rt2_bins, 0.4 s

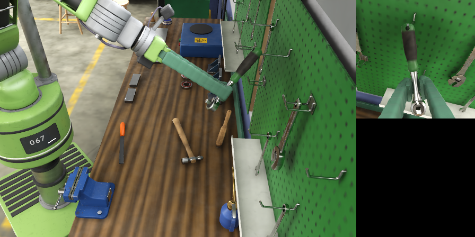R 809 335 630, 56 60 -57, 82 -49 28, 14. Camera 1223 -174 1093, -57 50 -66, 66 75 0

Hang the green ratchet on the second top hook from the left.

0 133 132 124 137 116 128 254
